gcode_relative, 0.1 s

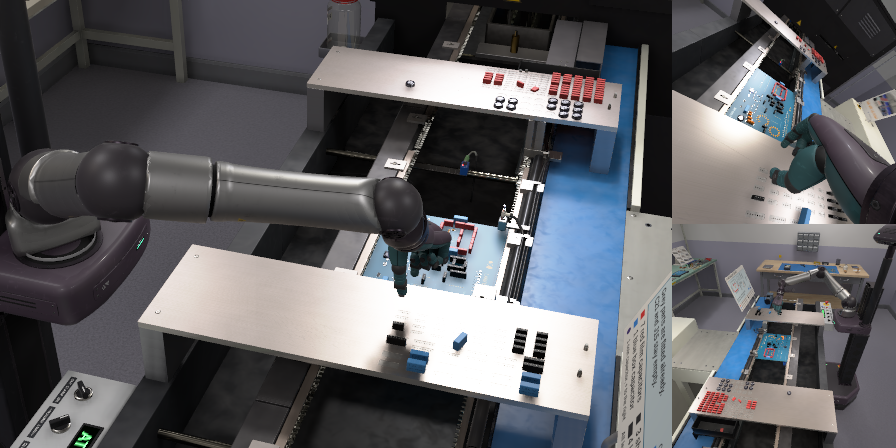R 617 70 301, 1 3 -100, 16 99 3, 21, tips 15 22 124, 15 72 126, 6 44 74, -10 40 66, -22 39 59. Base. Camera 826 -1076 1196, -22 79 -57, 96 28 1

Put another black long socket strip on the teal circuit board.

G91 G1 X0.8 Y-17.3 Z-0.2 A0.1 B0.0 C1.9 S21.2
